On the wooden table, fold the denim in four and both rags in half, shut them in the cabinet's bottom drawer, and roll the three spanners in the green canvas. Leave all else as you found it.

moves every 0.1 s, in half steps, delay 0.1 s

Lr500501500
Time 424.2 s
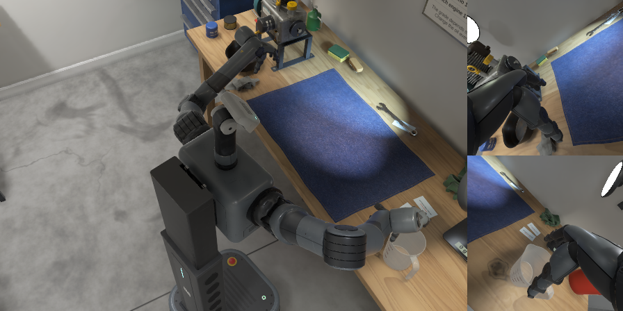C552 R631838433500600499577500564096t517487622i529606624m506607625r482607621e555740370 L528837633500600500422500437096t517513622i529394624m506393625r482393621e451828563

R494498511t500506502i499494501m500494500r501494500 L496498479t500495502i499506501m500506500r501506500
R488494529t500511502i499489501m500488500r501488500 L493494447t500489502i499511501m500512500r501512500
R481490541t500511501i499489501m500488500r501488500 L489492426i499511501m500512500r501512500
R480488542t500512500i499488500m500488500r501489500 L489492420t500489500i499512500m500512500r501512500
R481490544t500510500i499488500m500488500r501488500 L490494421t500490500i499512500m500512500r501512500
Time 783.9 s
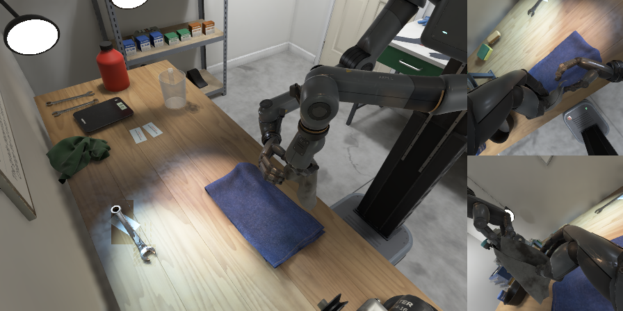C546 R541664391557509419418500442024t517526624i525567625m506567625r486567621e605620474 L551639380555574538561433543000t516451619i524443625m506443625r487449621e631578373

Rt500504500i499494500m500495500r501494500
Rt500504500i499494500m500495500r501494500
Rt500504500i499494500m500495500r501494499
Rt500505500i499494500m500495500r501494499
Rt500505500i499493500m500495500r501494500
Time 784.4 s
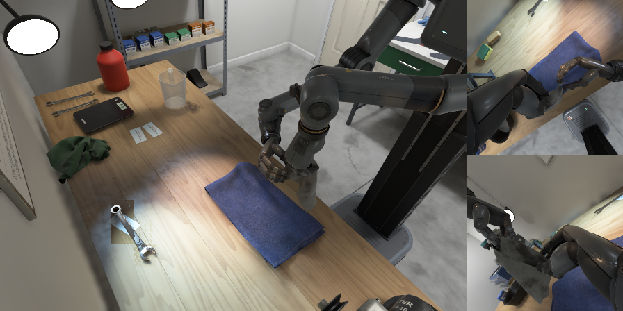C546 R541664391557509419418500442009t517533624i524558625m506559625r486558621e605620474 L551639380555574538561433543000t516451619i524443625m506443625r487449621e631578373

Rt500505500i499493500m500494500
Rt500505500i499493499m500494500r500495500
Rt500505500m500494500r501494500
Rt500504499i500495498m500494499
Rt501510497i499492497m500496498
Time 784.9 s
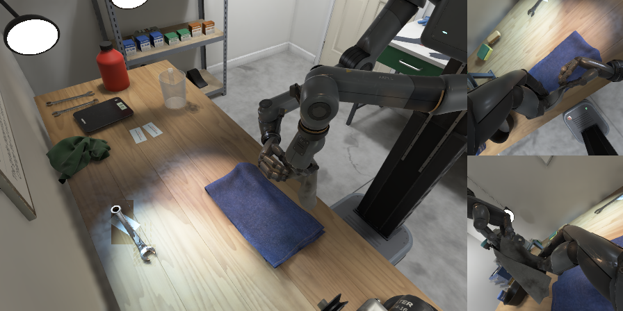C546 R541664391557509419418500442000t517536625i524553626m506552626r487549621e605620474 L551639380555574538561433543000t516451619i524443625m506443625r487449621e631578373

Rt502525490i499483493m500493495
Rt505537482i498476489m500490493
Rt505540479i498474487m500488493
hold
hold
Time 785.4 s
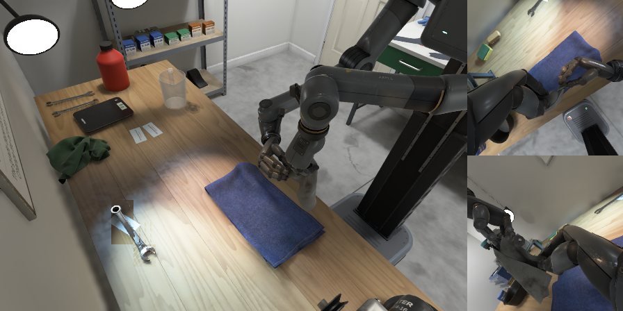C546 R541664391557509419418500442000t516537624i524552626m506551625r487547621e605620474 L551639380555574538561433543000t516451619i524443625m506443625r487449621e631578373

hold
hold
hold
hold
hold
R500494503506500503500 L506500495503498509500
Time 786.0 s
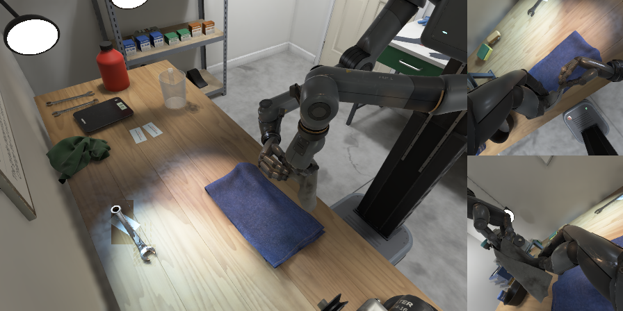C546 R541664391557509419418500442000t514539624i524552625m506552625r487547621e605620474 L551639380555574538561433543000t516451619i524443625m506443625r487449621e631578373

R503486503511500509500e520514528 L512500489505494520500
R507480499515500510500e520514536 L518502484505492526500
R509478497514500509500e517510533 L518500484505492526500
R507478499512500510500e513508532 L516500485505494523500
R504480502512500510500t508536481e509506533 L513504488505494523500i498522490
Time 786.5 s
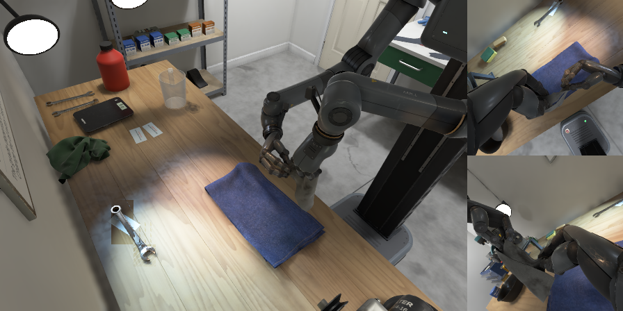C546 R542660391556520420418500442000t513540623i524551625m506552625r487547621e609622480 L554639377540581543569443544000t516451619i524443625m506443625r487449621e643590361

R504482502514500509500e505502531 L513504491505494523500
R504480499514500509500e503500530 L516504488506492524500
R507480499514500509500e502502526 L517502486506492524500t505478488
R507480499514500509500 L517502486506494524500i498522490e553530481
R506482500512500510500 L515504486505494523500
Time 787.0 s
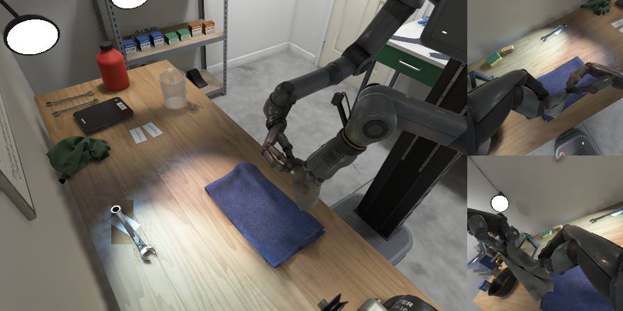C546 R543656391554535424418500442000t513540623i524551625m506552625r487547621e611623488 L557640374518585549578457546000t516451619i524444625m506443625r487449621e658601354

R506480500512500510500 L513506488505494523500
R506482500514500509500 L513504488505492523500r500501500
R504482499514500509500 L515504489506492524500m500512494
R506482497514500509500 L516504488506494524500
R507480499514500509500 L516504488505494523500
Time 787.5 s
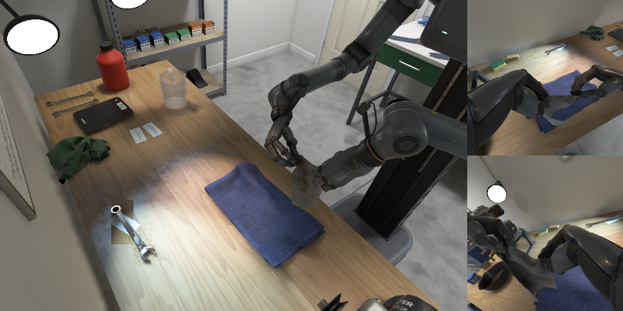C546 R545651390550549429418500442000t513540623i524551625m506552625r487547621e612623492 L560641371495584554582473550000t516451619i524444625m506443625r487450621e673609352

R506480500514500512500 L516504488505492523500t506477487i498522490
R504482502514500512500 L515504486506492524500
R506482500514500509500 L515506486506494524500
R504482502514500509500 L515506486503494524500
R504482502514498509500 L516506485503492524500
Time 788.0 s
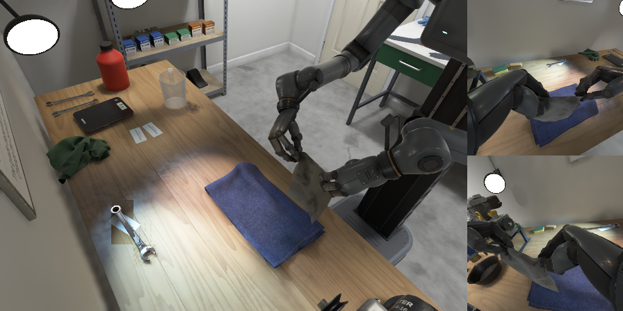C546 R547646390545563436418500443000t513540623i524551625m506552625r487547621e612623494 L563642368474578557584489554000t515452619i524445625m506443625r487450621e686615355

R503484503514500509500 L516506485505492523500
R498488504508500506500 L510504488
R497496506 L505502490501498504500
hold
hold
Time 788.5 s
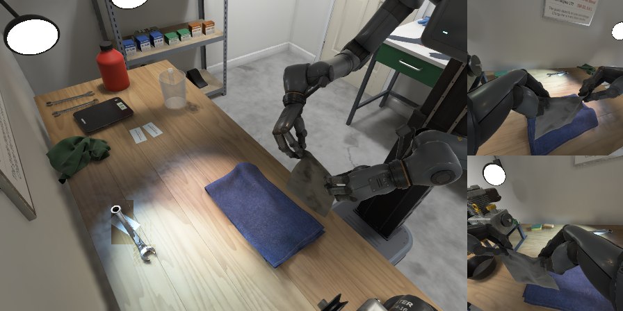C546 R548643389541570442418500442000t513541623i524552625m506552625r487547621e611623494 L565643366459571558582500557000t515452620i524445625m506443625r487450621e695619358

hold
L503500494
hold
hold
hold
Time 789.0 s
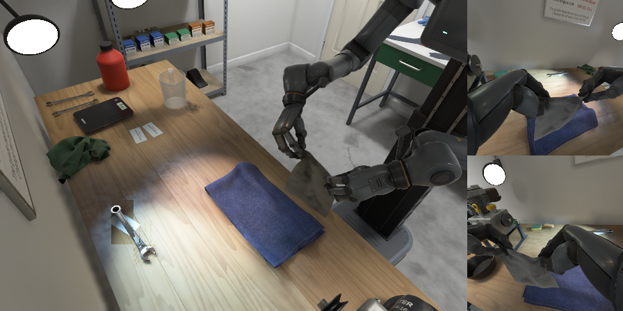C546 R548643390541570442418500442000t513541623i524552625m506552625r487547621e611623494 L565643366459571558582500557000t515452620i524445625m506443625r487450621e695619359

hold
hold
hold
hold
hold
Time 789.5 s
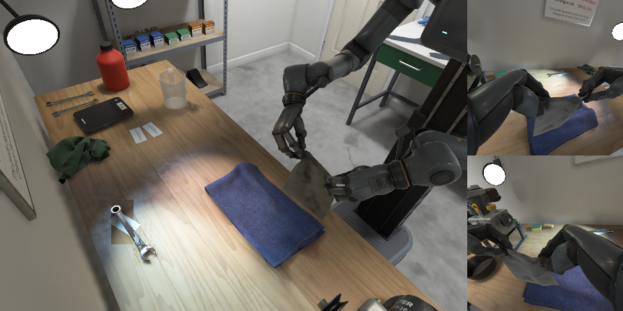C546 R548643390541570442418500442000t513541623i524552625m506552625r487547621e611623494 L565643366459571558582500557000t515452620i524445625m506443625r487450621e695619359

hold
hold
hold
hold
hold
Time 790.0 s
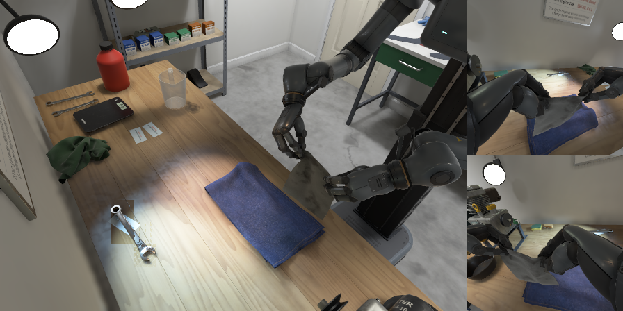C546 R548643390541570442418500442000t513541623i524552625m506552625r487547621e611623494 L565643366459571558582500557000t515452620i524445625m506443625r487450621e695619359

hold
hold
hold
hold
hold
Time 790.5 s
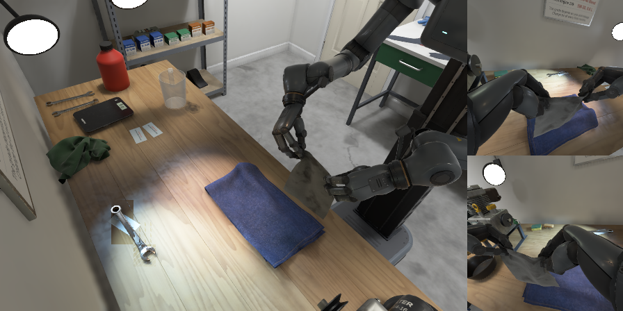C546 R548643390541570442418500442000t513541623i524552625m506552625r487547621e611623494 L565643366459571558582500557000t515452620i524445625m506443625r487450621e695619359

hold
hold
hold
hold
hold
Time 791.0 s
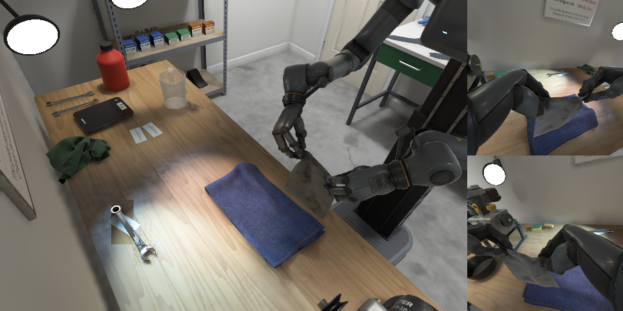C546 R548643390541570442418500442000t513541623i524552625m506552625r487547621e611623494 L565643366459571558582500557000t515452620i524445625m506443625r487450621e695619359

R495510513 L503510500
R499520520 L505520509
R501524524 L507526513
R501524524 L507526513
R501524521 L505526511
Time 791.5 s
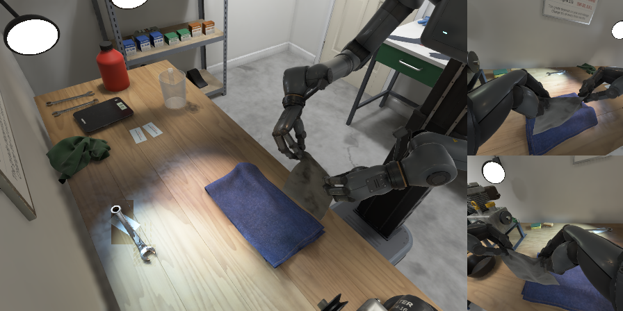C546 R549646392541571442418500442000t513541623i524552625m506552625r487547621e612623496 L565646368459571558582500557000t515452620i524445625m506443625r487450621e695620361

R499526520 L505526511
R501526521 L505526511
R501524521 L507526513
R501524521 L505526514
R502526520 L505524514
